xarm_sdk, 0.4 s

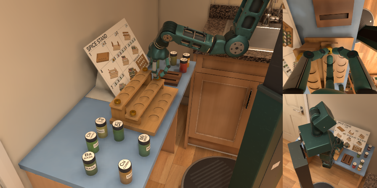R 346 265 97, -1 -1 -100, -99 -14 1, 14, tips 0 -13 153, 14 8 152, -14 8 153. Base. Camera -496 797 680, 73 -38 -57, -48 -88 -3
arm.set_servo_cartesian([346.4, 264.9, 96.9, 179.6, -0.6, -82.2])
arm.set_gripper_position(81)
arm.move_thumb(0.0, -13.4, 153.2)
arm.move_index(13.9, 8.0, 151.8)
arm.move_middle(-14.4, 8.3, 153.2)
base.move(0.0, 0.0, 0.0)

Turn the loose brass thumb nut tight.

arm.set_servo_cartesian([348.1, 265.1, 86.9, 179.9, -0.3, -75.9])
arm.set_gripper_position(79)
arm.move_thumb(0.0, -12.6, 152.4)
arm.move_index(14.0, 7.5, 151.8)
arm.move_middle(-14.4, 8.7, 153.4)
base.move(0.2, 0.0, 0.0)
